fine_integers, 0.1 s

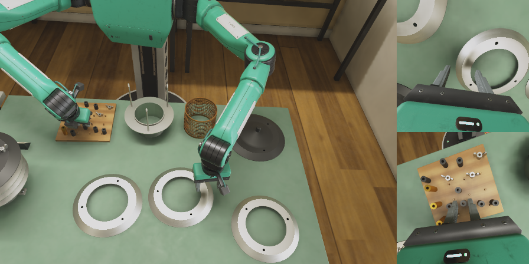R 539 -109 47, -38 0 -92, 0 100 0, 25. L 735 386 49, 0 1 -100, 26 -96 -1, 62. Camera 1215 336 945, -62 -1 -79, -11 99 8
53920,-10949,4743,0,-27473,-50,2545,73460,38552,4930,-31076,-4153,-9,6169

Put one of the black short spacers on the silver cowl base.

53918,-10899,3363,21,-27467,-161,2545,73433,38555,4955,-31078,-4152,-11,6169
